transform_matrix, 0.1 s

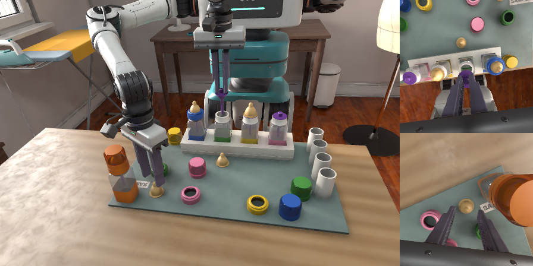R 560 -213 70, 0 0 -100, -53 -85 0, 48. L 333 -58 225, 0 0 -100, 1 -100 0, 12. Base. Camera 1050 57 558, -80 -21 -56, -21 98 -7
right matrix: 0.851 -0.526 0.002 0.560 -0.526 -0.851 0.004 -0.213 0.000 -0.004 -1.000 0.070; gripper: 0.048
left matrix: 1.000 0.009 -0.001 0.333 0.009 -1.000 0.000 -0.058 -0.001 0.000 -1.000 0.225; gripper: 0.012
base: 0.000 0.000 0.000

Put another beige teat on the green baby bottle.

right matrix: 0.850 -0.526 0.001 0.561 -0.526 -0.850 0.004 -0.213 -0.001 -0.004 -1.000 0.041
left matrix: 1.000 0.009 0.000 0.333 0.009 -1.000 0.000 -0.058 0.000 0.000 -1.000 0.191; gripper: 0.000
